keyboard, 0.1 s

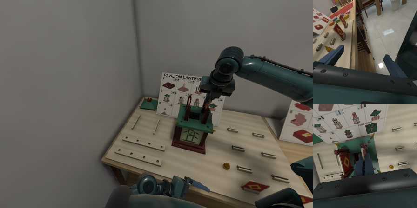R 234 299 414, 10 93 36, 96 0 -28, 3. L 153 532 93, 90 39 -21, -41 55 -73, 110. Base. Camera 590, 0 62 79, 100 0 0

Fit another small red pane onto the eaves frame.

R> f11 x3
